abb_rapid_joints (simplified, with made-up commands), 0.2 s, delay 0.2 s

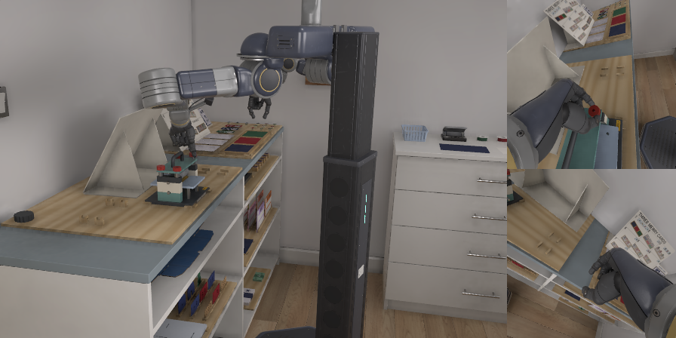R joints 95 74 -81 123 77 -69 6, 387 -299 213, -1 -1 -100, 94 34 -1, 17, tips 15 25 124, 15 69 125, 6 43 74, -10 40 66, -22 39 60. L joints 63 87 -107 115 84 -37 17, 400 111 146, -17 -20 -97, -77 64 0, 11, tips 16 -29 124, 15 -65 125, 7 -44 66, -10 -42 59, -22 -41 53. Torso joints 651. Base. Camera -665 1453 569, 50 -82 -27, -85 -53 1
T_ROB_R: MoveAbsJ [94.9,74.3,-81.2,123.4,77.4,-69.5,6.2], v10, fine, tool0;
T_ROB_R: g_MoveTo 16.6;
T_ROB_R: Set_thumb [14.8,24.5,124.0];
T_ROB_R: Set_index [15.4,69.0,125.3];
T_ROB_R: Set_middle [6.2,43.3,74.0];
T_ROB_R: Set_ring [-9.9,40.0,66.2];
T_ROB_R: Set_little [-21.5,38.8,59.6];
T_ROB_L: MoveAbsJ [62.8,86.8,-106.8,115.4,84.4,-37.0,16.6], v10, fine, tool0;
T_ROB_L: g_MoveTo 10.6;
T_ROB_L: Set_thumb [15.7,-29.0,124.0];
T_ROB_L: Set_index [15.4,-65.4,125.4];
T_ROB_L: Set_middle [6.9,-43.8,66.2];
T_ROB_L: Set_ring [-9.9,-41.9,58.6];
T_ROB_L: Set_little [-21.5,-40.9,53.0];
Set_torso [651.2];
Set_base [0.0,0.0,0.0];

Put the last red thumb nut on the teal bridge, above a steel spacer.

T_ROB_R: g_MoveTo 16.4;
T_ROB_R: Set_thumb [14.3,24.3,124.0];
T_ROB_R: Set_index [15.4,68.7,125.2];
T_ROB_R: Set_middle [6.6,43.2,74.1];
T_ROB_R: Set_ring [-10.0,40.0,65.6];
T_ROB_R: Set_little [-21.3,38.7,59.7];
T_ROB_L: MoveAbsJ [62.6,85.9,-107.7,115.0,83.3,-36.5,16.7], v20, fine, tool0;
T_ROB_L: g_MoveTo 12.4;
T_ROB_L: Set_thumb [15.6,-27.0,124.0];
T_ROB_L: Set_index [15.3,-66.7,125.3];
T_ROB_L: Set_middle [6.9,-43.8,66.4];
T_ROB_L: Set_ring [-10.0,-42.3,57.8];
T_ROB_L: Set_little [-21.2,-41.2,52.5];
Set_base [-0.1,0.2,0.0];
